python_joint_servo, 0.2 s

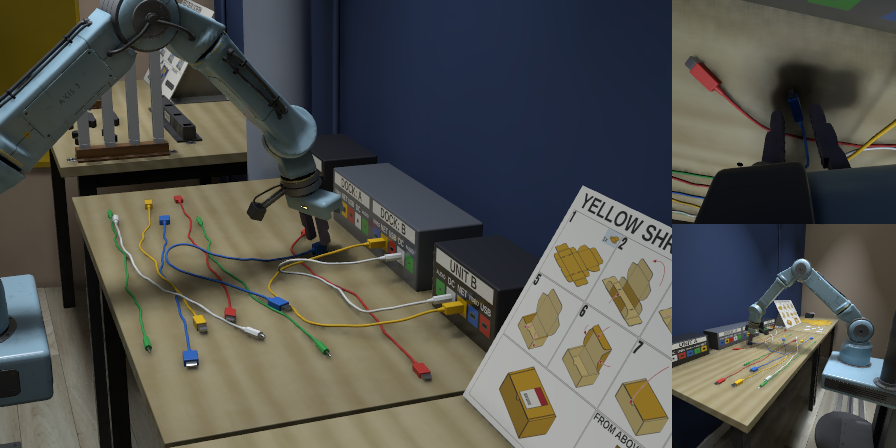R joints -8 43 3 94 -7 33 -22, 651 118 35, 25 9 -96, 38 -92 1, 26. Torso joints 407. Base. Camera 126 -1444 608, 32 89 -32, 94 -34 0
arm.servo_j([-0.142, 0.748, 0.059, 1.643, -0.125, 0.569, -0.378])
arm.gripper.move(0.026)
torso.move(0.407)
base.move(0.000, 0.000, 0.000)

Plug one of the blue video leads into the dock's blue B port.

arm.servo_j([-0.106, 0.768, 0.093, 1.638, -0.135, 0.557, -0.437])
arm.gripper.move(0.022)
